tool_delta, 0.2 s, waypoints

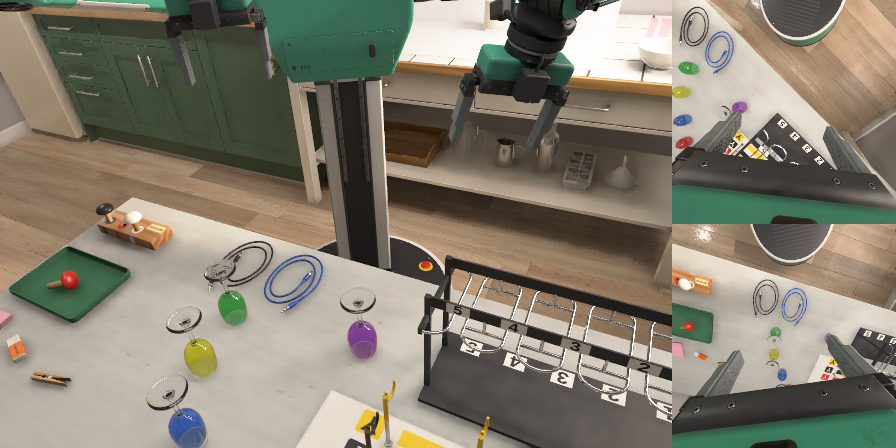R -191 258 727, 0 100 0, 100 0 -5, 110. L 190 352 631, -23 97 9, 97 23 7, 107. Camera 670, -6 61 79, 99 11 0

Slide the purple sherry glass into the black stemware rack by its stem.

R500500500500500500500 L502481540516505491499
